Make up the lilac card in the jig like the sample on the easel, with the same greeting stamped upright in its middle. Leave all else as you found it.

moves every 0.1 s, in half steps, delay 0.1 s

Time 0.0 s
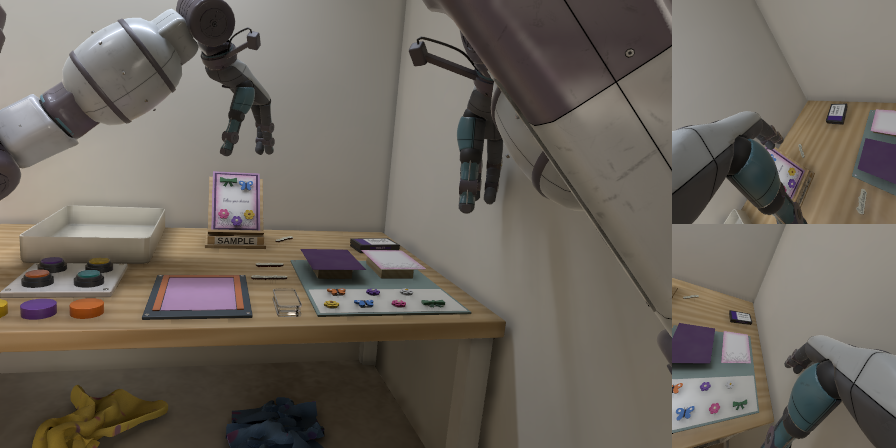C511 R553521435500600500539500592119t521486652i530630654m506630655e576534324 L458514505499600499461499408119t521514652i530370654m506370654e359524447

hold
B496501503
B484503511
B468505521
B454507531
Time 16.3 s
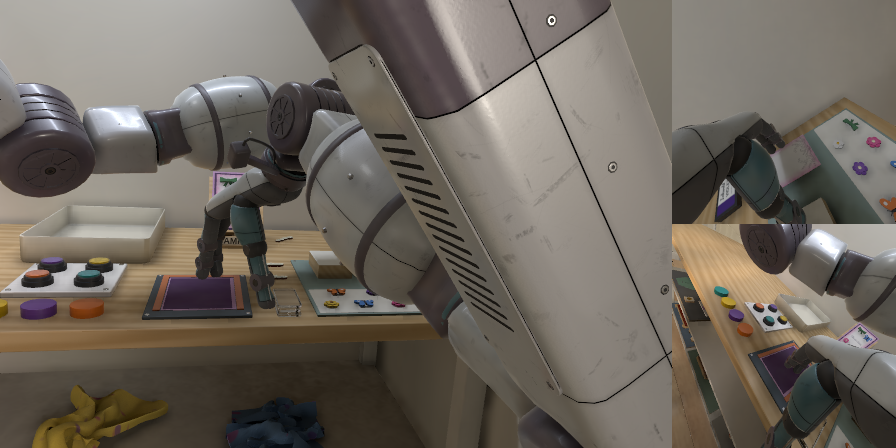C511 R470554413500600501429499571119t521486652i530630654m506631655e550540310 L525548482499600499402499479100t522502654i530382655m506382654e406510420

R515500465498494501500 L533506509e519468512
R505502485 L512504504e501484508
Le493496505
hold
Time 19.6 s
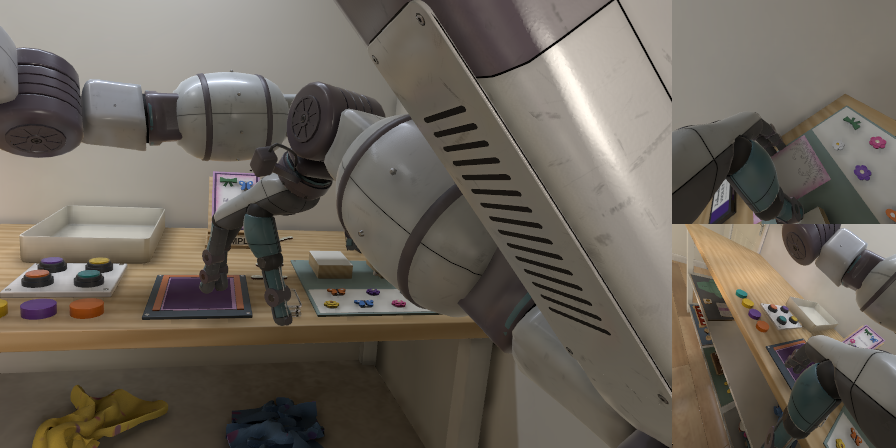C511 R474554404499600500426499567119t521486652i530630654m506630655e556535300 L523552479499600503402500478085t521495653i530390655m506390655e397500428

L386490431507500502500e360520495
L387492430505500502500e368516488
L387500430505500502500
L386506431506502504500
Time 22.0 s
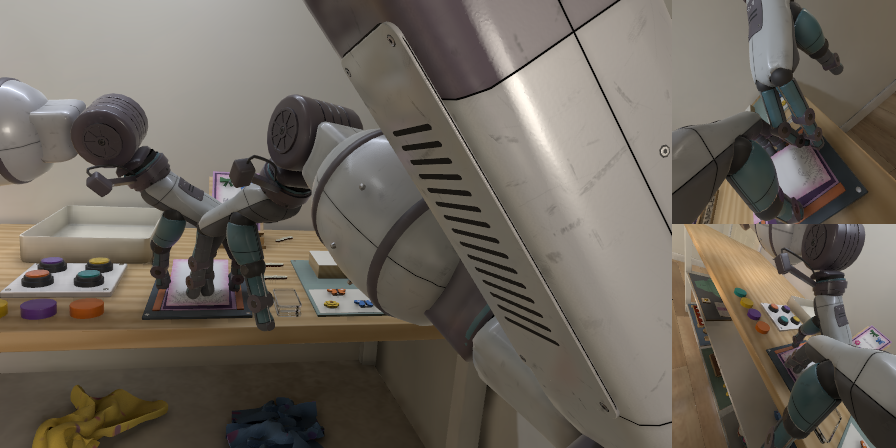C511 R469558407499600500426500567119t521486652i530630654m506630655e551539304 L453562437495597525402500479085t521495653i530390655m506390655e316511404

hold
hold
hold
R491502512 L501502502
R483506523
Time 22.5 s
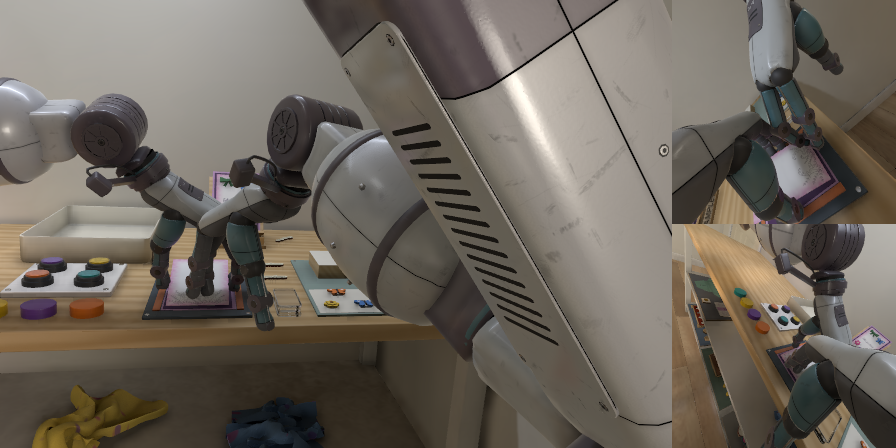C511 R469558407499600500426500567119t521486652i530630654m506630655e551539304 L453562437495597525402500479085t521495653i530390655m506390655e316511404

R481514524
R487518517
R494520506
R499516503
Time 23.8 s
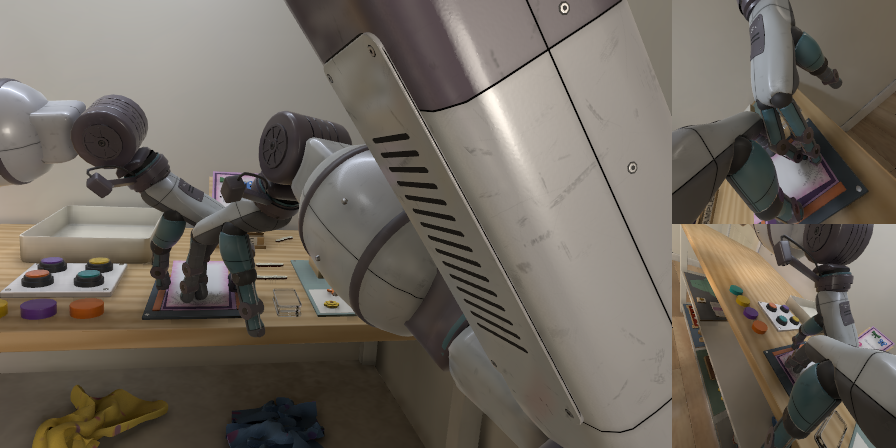C511 R466562411498600502426497567119t521486652i530630654m506630654e548542306 L453562437495597525402500479085t521495653i530390655m506390655e316511404

Lt500501500m500499500
Lt500503500i500497500m500496500
Lt500507500i500494500m500493500
Lt500508500i500492500m500492500
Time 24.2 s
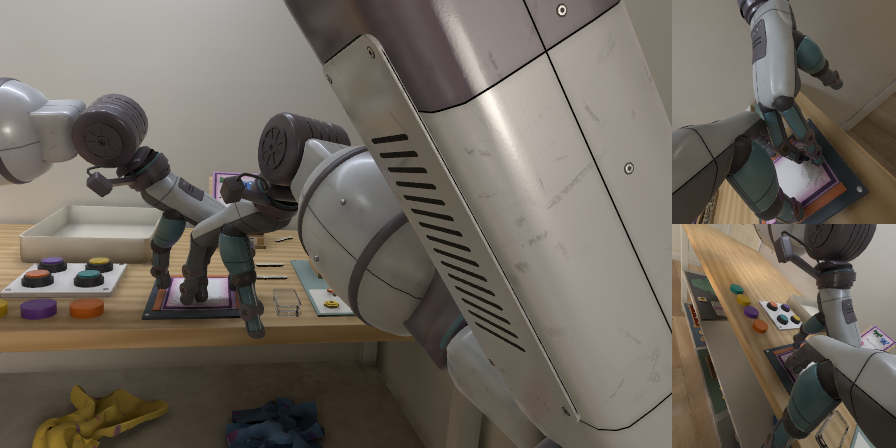C511 R466562411499600501426498567119t521486652i530630654m505630655e548542306 L453562437495597525402500479087t521496653i530389655m506389655e316511405

Rm501500500
hold
hold
hold
hold
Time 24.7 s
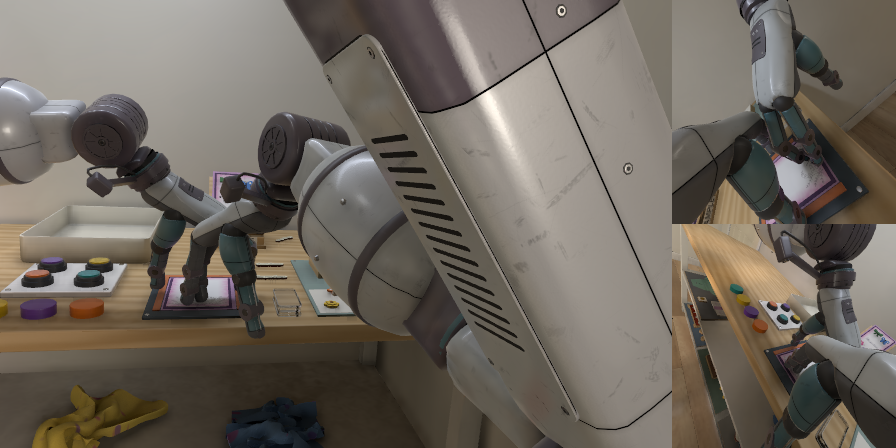C511 R466562411499600501426499567119t521486652i530630654m506631654e548542307 L453562437495597525402500479102t521504653i530381655m506381655e316511405

hold
hold
R500506500
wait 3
Rm500500501
hold
hold
R498492507m499500500 L494472506497496499500
R495480521497502497500 L483446517490492497500
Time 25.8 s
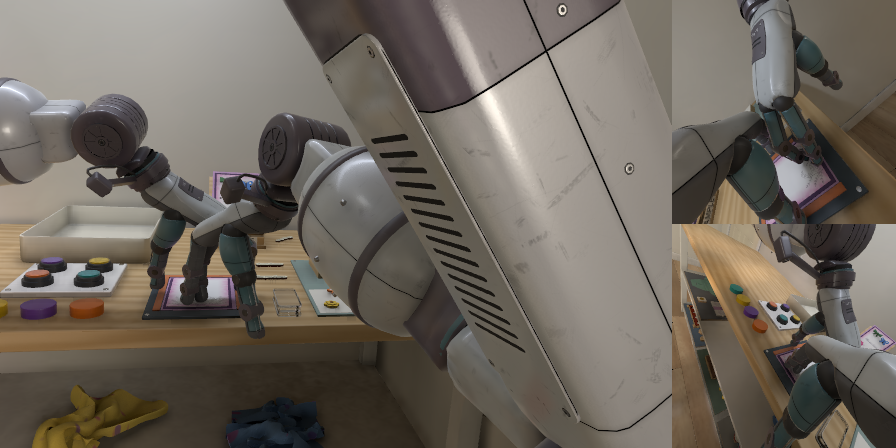C511 R466562411498600501426498567119t521486652i530630654m506630655e548542306 L453562437495597525402500479102t521504653i530381655m506381655e316511404

R487478552497508499500 L453432547476480492500
R482490573499512498500e456520565 L429442568464464488500e446444498
R482508566499512498500 L433450563467448486500
R487518545m501500500 L460458536480436490500
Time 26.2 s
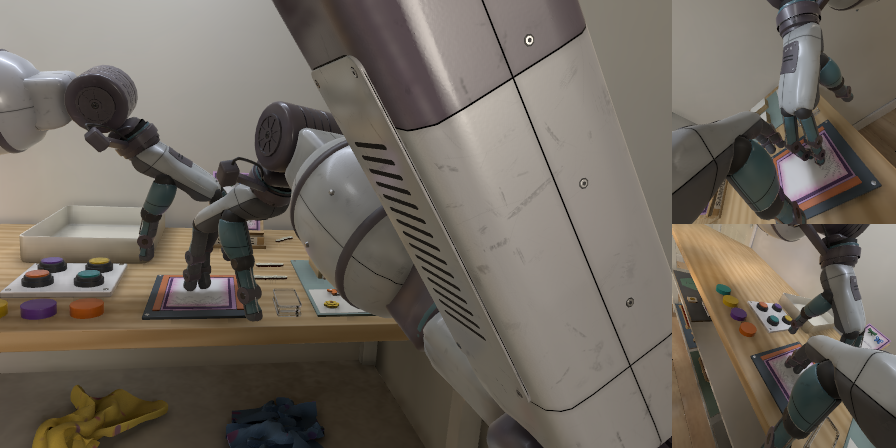C511 R464559420499600500429499570119t521486652i530630654m505630655e543544316 L445551444497599511406501466102t521504653i530381655m506381655e310503405

R496526518500504500500 L486466509490430495500
R501520504 L500466500497426499500
R503516497 L506468498500428500500
Rm499500500 L508474497500432500500
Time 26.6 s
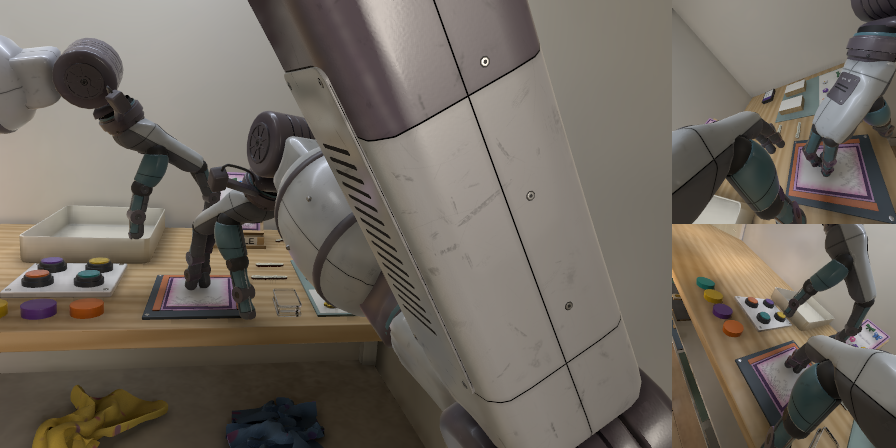C511 R462562426499600501432499573119t521486652i530630654m507631654e539546319 L439543448500600499432500427102t521504653i530381655m506381655e309505403

Rm499499501 L504480501501444502500e554530514
Rm499498501 L504486499501458502500e544520516
L504490501503478501500e528510511
L504498499
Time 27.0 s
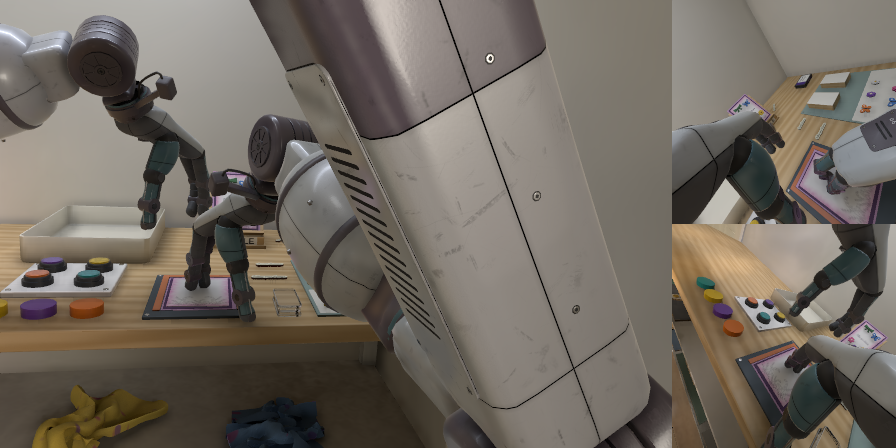C511 R462563426498600502432497573119t521486652i530630654m506631654e539546318 L440538448501600499469500405102t521504653i530381655m506381655e320512406

Rm499499501
L500502500501500502500
hold
hold
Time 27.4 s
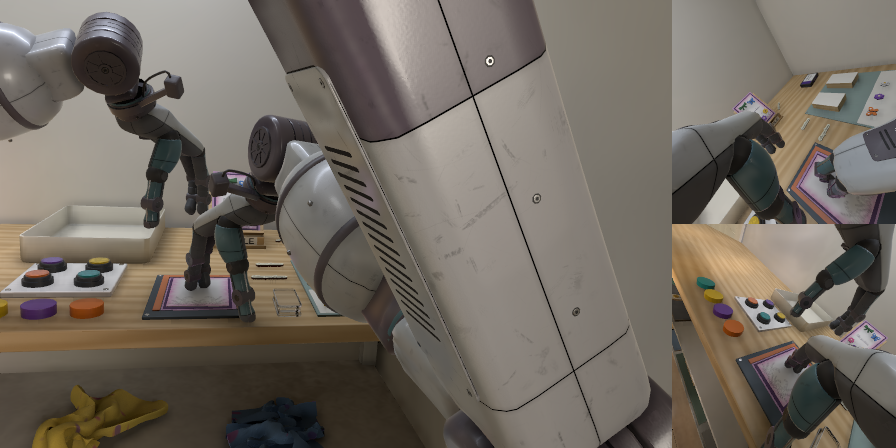C511 R462563426498600502432497573119t521486652i530630654m506631654e539546318 L440538448501600500470501405102t521504653i530381655m506381655e320512406

R506480506495502498500t500503501i500497501m499495501 L501500502
R515452518497506499500t500506501i500493501m500492500
R536438553503520503500t500509501i500491501m500489500
R559446585508532505500t500510501i500490500m500489500
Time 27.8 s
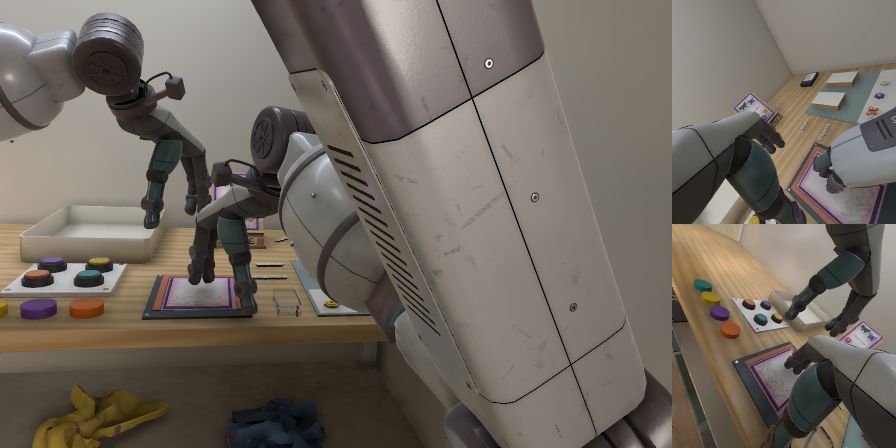C511 R463558427498600501433498574116t522489653i530626655m506626655e540545321 L440538448500600501470501405102t521504653i530381655m506381655e320513406

R572454604512540509500t500511500i500491500m500489500
R576454611513542508500t500511500i500490500m500489500
R576456609515542507500t500505500i500496500m500495500e472504540
R576456609517542505500t500503500i500497500m500497500
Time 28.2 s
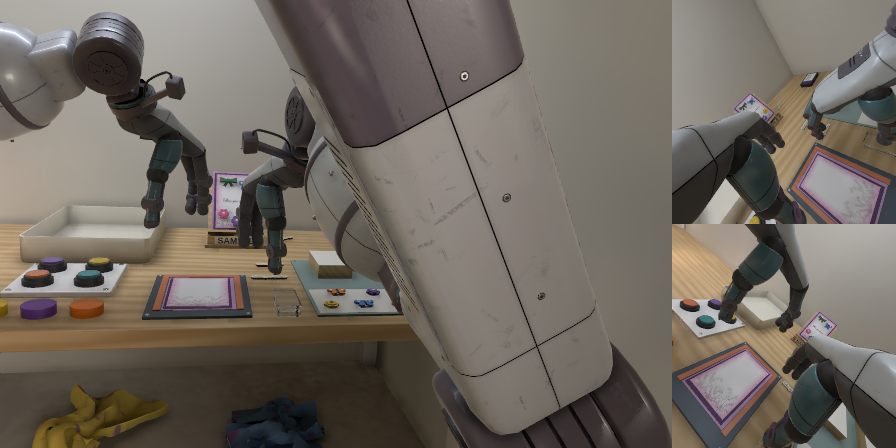C511 R478547449494599510457488589086t522505653i530611655m506610654e537545331 L440538448500600501470501405102t521504653i530381655m506381655e320512406

R571458606517542505500i500501500
R569460603516540503500t500505500i500498500m500498500
R556468584515534501500t500501500m500499500
R541476560512524498500t500501500i500499500m500499500
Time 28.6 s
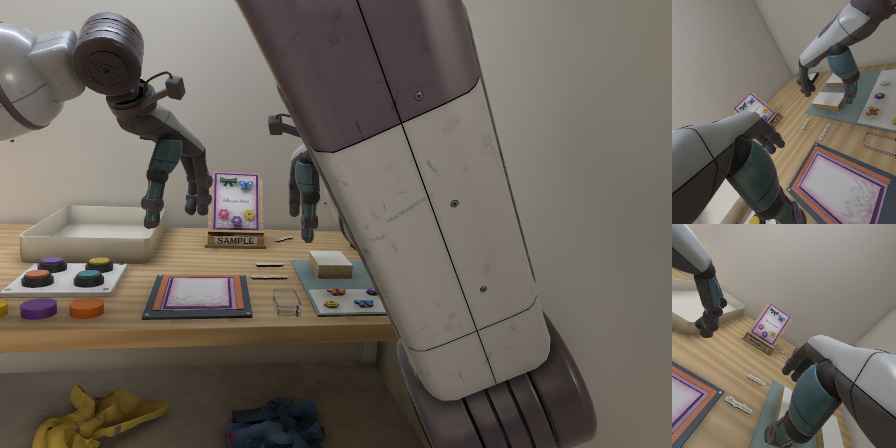C511 R490539469494598520481479596082t522507653i530611655m506609654e532545338 L440538448500600501470501405102t521504653i530381655m506381655e320512406

R522488532508514497500t500505500i500497500m500498500
R509494512t500499500i500501500m500500501
R501502502t500503500i500498500m500499500
Rt500498500i500500499m500501500
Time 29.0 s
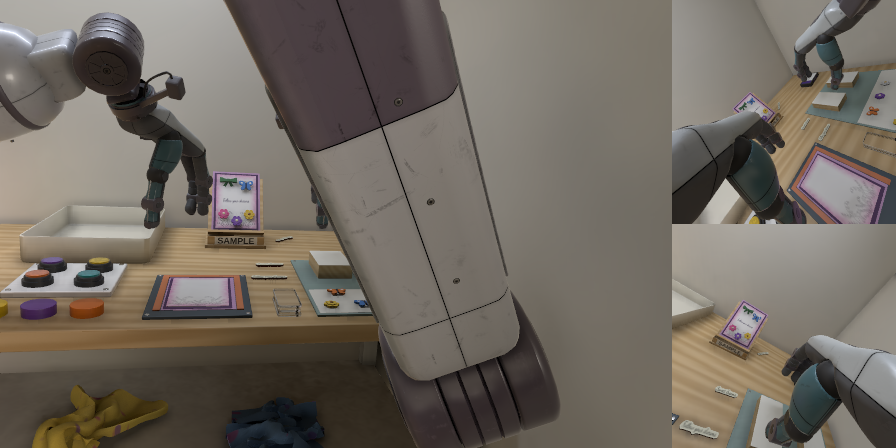C511 R496536477497597525492475596078t522509654i530609655m506608655e529544343 L440538448500600501470501405102t521504653i530381655m506381655e320512406

Ri500499500
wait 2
Lm500501500
Lt500502500i498497500m500517497
Lt500506500i495493500m501549478
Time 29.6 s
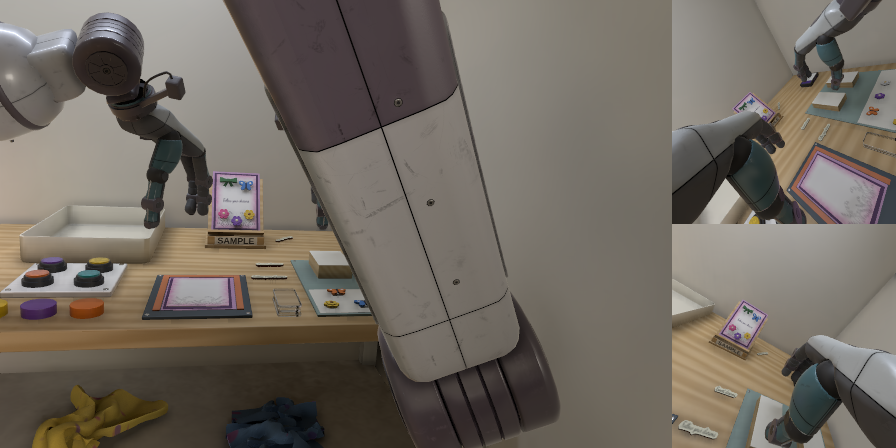C511 R496536477498597526492474596079t522508654i530608655m506608655e529544343 L440538448500600501470501405102t521504653i530381655m506381655e320512406

Lt500508499i493492499m502557456
Lt500507499i494494498m502539449
Lm502516467
hold
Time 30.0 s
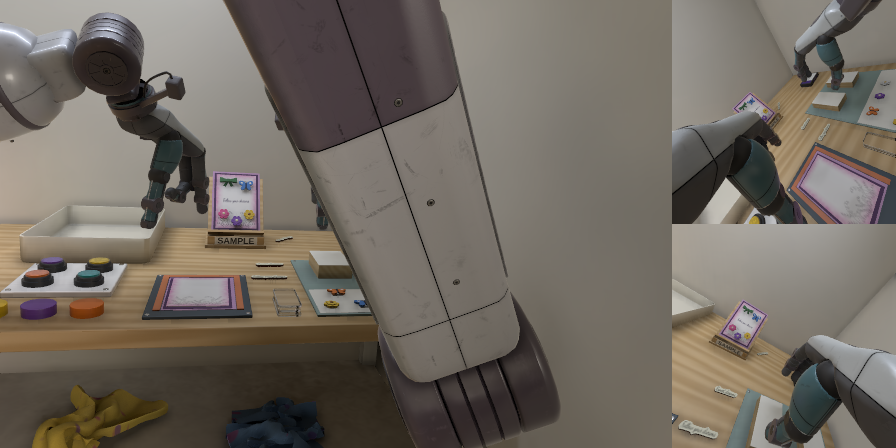C511 R496536477498597526492474596079t522508654i530608655m506608655e529544343 L440538448500600501470501405086t521513652i522371653m508443605e320512406

Lm501502492
Lm500501494
R509502514
R523508539495496498500
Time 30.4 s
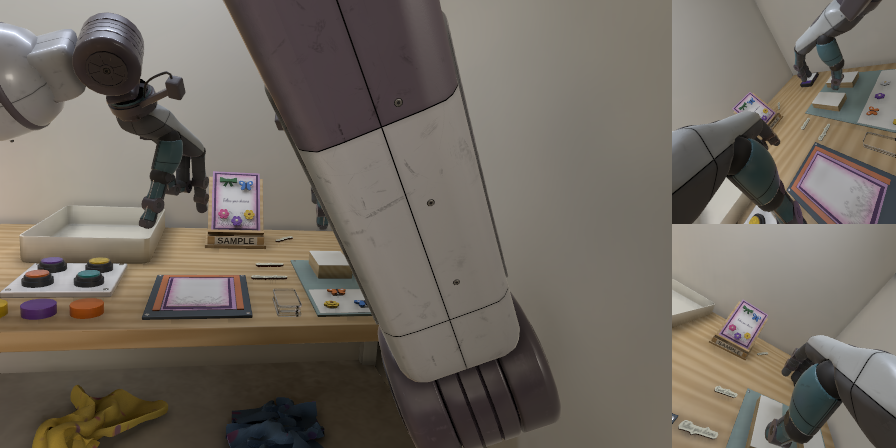C511 R496536477498597526492474596079t522508654i530608655m506608655e529544343 L440538448500600501470501405085t521514652i522370653m509445594e320512406

R540514569492492495500
R554518597489490493500
R564524611487488492500
R566522617487486492500
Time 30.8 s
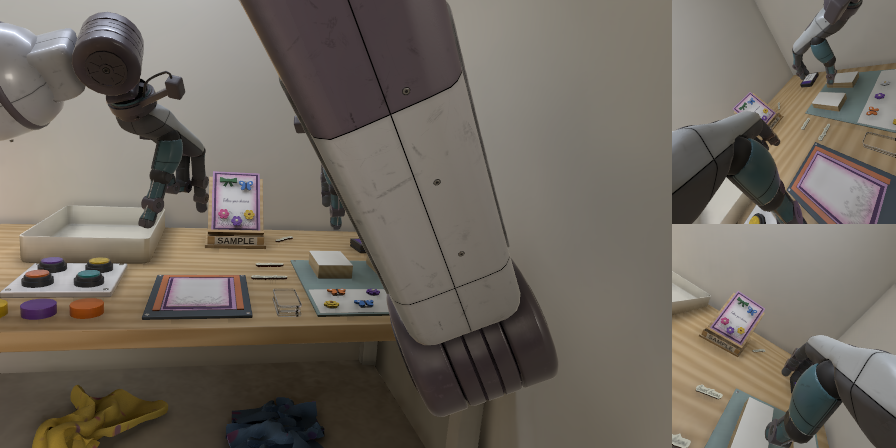C511 R503539489500598521487480597079t522508654i530608655m506608655e532538353 L440538448500600501470501405085t521514652i522370653m508446593e320512406

R566522617488486490500
R566522617490488489500
R562522613490488489500
R560522608490488491500
